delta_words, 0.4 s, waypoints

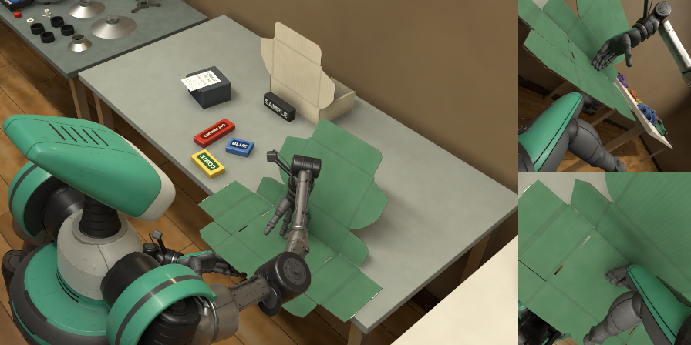R 56 1231 1103, -51 71 -49, 42 70 57, 96, tips 15 -12 123, 21 105 124, 4 103 126, -12 103 122, -27 101 104. L -83 1307 1005, 62 -1 -78, -78 0 -62, 96, tips 15 12 123, 21 -106 124, 4 -106 125, -12 -107 121, -28 -104 102. Base. Camera 2066, 1 68 73, 100 -1 0

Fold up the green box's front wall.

R left 1 down 6 near 2 tipnear 1 tipleft 1t501499500i499503499m500511498r500510497l499504497 L right 1 tipaway 0t500500500i500500500m500500500r500500500l500500500 B500500500
